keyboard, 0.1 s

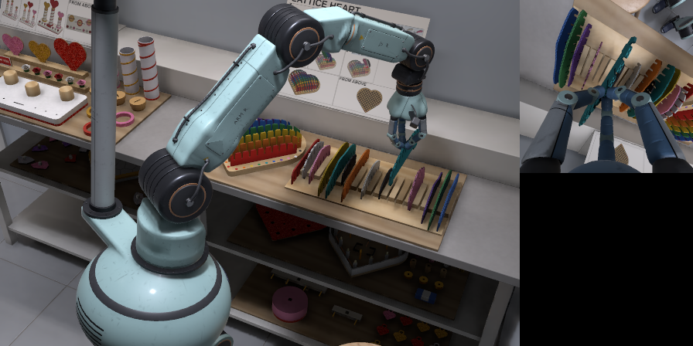R 360 939 1332, 5 100 -3, -87 6 48, 1, tips 0 -11 146, 6 5 145, -6 5 145. Base. Camera 1906, 0 61 79, 100 0 0

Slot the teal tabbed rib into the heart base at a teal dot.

> a20 r1 w12 e2 x1
